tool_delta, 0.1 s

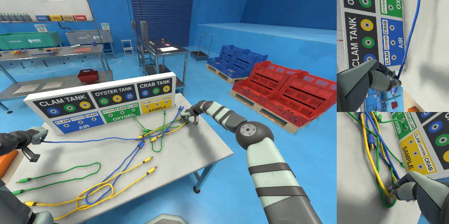R 112 555 531, 7 99 11, -84 0 54, 0, tips 8 44 102, 16 33 101, 6 39 54, -9 36 47. L -593 446 300, -57 81 10, -11 4 -99, 0, tips 13 -32 105, 13 -47 106, 6 -38 53, -9 -35 47. Base. Head 7 41. Camera 1368, 0 66 75, 100 0 0

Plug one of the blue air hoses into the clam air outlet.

R500500500500500500500t508516493i503489492m500499499r500500501 L472503525501501501501t503475489i505525488m500501500r500500500 B500500500
